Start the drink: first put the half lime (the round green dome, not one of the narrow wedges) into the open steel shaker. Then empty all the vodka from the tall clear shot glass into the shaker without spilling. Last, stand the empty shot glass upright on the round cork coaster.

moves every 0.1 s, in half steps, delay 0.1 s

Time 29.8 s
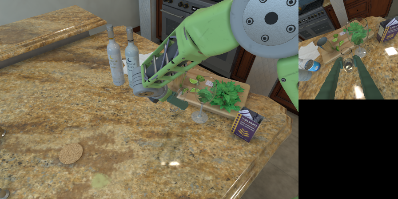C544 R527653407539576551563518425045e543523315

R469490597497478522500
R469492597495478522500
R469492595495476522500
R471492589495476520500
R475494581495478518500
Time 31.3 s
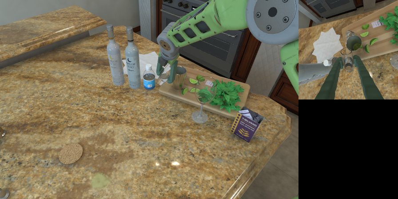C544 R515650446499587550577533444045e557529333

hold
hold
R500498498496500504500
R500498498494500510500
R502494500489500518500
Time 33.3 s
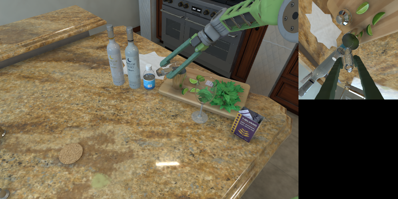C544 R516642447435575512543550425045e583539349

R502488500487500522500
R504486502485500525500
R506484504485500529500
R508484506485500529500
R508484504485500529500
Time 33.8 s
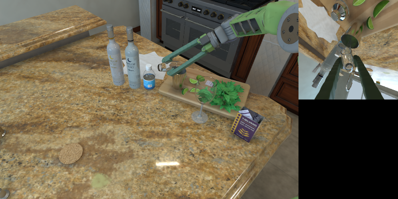C544 R517638447419558503532548419045e590549356

R506486504485500529500
R506490504489500522500
R506492502492500514500
hold
hold
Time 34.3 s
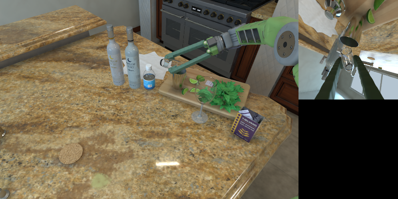C544 R519635448409542497523545413045e595563361

hold
hold
hold
hold
hold
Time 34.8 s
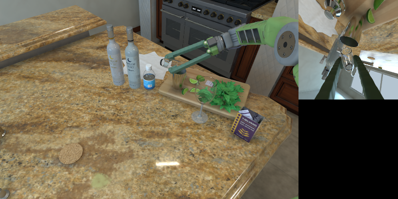C544 R519635448409542497523545414045e596563361

hold
hold
hold
hold
hold
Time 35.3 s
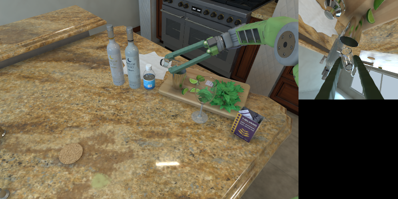C544 R519635448409542497523545414045e596563361

hold
hold
R498502500502500496500
R496504498506500490500
R494508496511500482500
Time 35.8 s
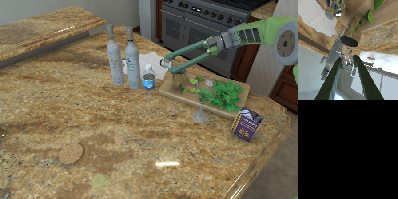C544 R519635448410544498524545414045e595562361

R492510494513500476500
R492512494515500469500
R494514496519500467500
R494514496519500467500
R494514496517500467500
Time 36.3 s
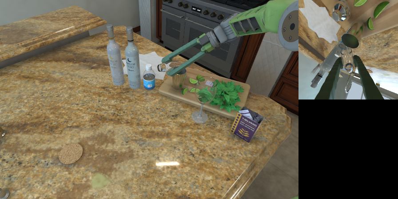C544 R517639447424564506536550421045e589548355

R492514496517500467500
R486512492519498467500
R467506485519496467500
R447502476517494467500
R427502466517492469500
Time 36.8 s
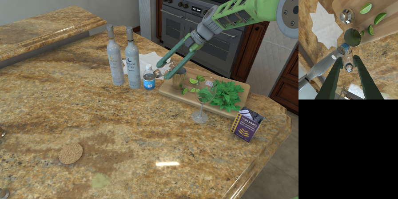C544 R511642444446582518553550431045e578534345

R415502459519490471500
R410504453519490471500
R410504451519488471500
R412506451521488473500
R416508449521488475500
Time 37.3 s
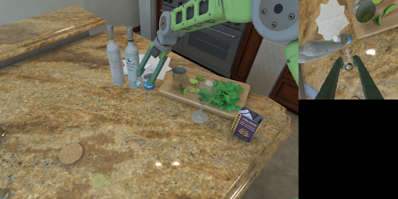C544 R487643432468590530572543446045e559528333

R416508445521486475500
R416508445521486475500
R418510443523486475500
R420512441523486475500
R422512438523486477500
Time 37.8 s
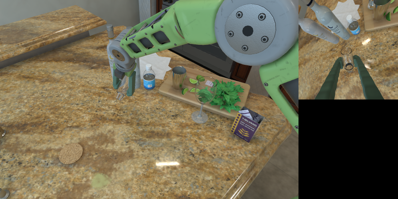C544 R464645416485587546588533465045e540529320

R422512438525486479500
R424514434525484479500
R424514432525484479500
R426516432525484481500
R428518432527484481500
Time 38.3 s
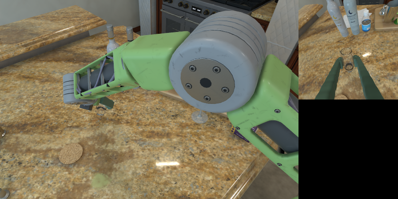C544 R442649398495576564597519485045e522537306

R430520430527482483500
R430522426528482485500
R434524426526482485500
R438528426526484487500
R442534428520488491500
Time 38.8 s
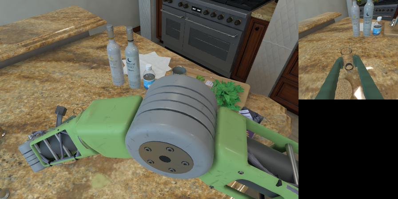C544 R423656378494559581600505504045e506552290

R448538432514490494500
R458538445
R471538459502496500500
R483532473
R491526484
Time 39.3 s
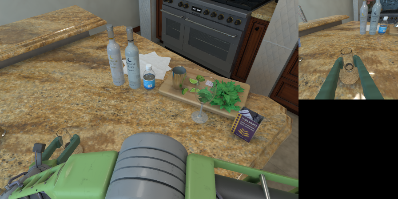C544 R411666363491551586599500510045e497569279

R496518492
R498510498
hold
R500500500
hold
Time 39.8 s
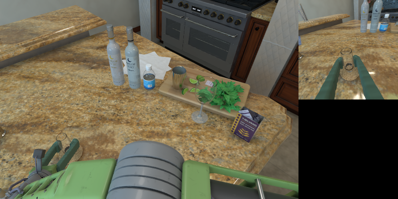C544 R410669361491551585599500511045e496572278

hold
hold
hold
hold
hold
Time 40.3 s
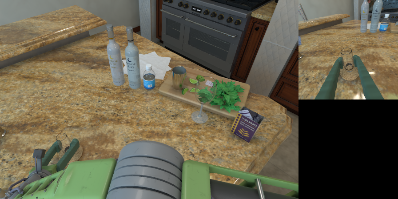C544 R410669361491551585599500511045e496572278

hold
hold
hold
hold
hold
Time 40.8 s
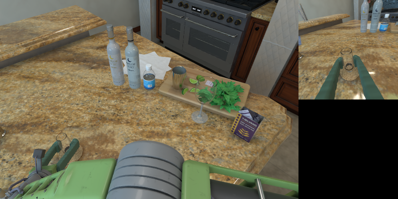C544 R410669361491551585599500511045e496572278

hold
R500500500500500500531
hold
hold
hold
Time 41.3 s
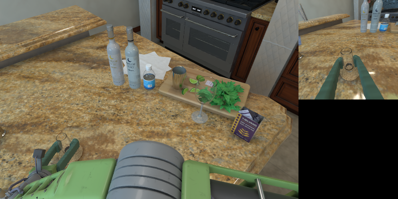C544 R410669361491551585599500511045e496572278

hold
hold
hold
hold
hold
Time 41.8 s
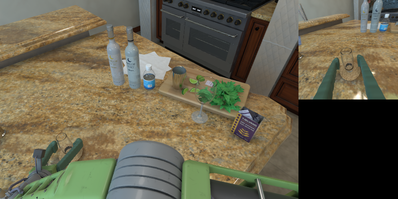C544 R410669361491551585599500511076e496572278

R502494492
R503486482
R503470466
R505458456
R506446448
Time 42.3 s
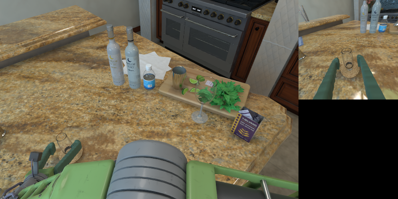C544 R411665356490551585599500511076e497568275

R506438444
R506438448
R507446456
R503460468
R501474478
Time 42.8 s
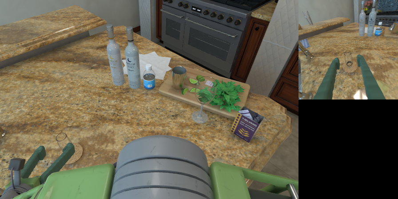C544 R412649342490551585599500511076e501555267

R502488490
hold
hold
R498500500
hold
